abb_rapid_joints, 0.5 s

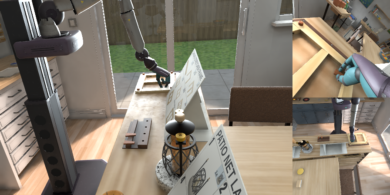R joints -20 77 -7 90 17 -22 3, 586 124 17, 1 0 -100, 100 -1 1, 3, tips 15 34 125, 16 59 126, 6 44 74, -10 40 66, -21 39 59. Torso joints 916. Base. Camera 518 -1178 552, -3 91 -42, 100 0 -7
MoveAbsJ [-20.3,76.7,-6.5,89.8,17.0,-22.5,3.4], vmax, fine, tool0;
g_MoveTo 2.6;
Set_thumb [14.8,33.9,124.9];
Set_index [15.8,59.3,126.2];
Set_middle [6.1,43.6,73.9];
Set_ring [-10.0,40.3,65.7];
Set_little [-21.5,38.9,59.3];
Set_torso [916.1];
Set_base [0.0,0.0,0.0];

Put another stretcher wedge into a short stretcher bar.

MoveAbsJ [-21.5,76.5,-6.5,91.1,18.8,-23.6,4.0], vmax, fine, tool0;
g_MoveTo 0.0;
Set_thumb [15.9,40.9,122.9];
Set_index [16.8,52.3,124.2];
Set_middle [6.1,43.8,68.8];
Set_ring [-10.0,41.3,61.5];
Set_little [-20.5,39.9,55.6];
Set_base [0.0,-0.2,0.0];
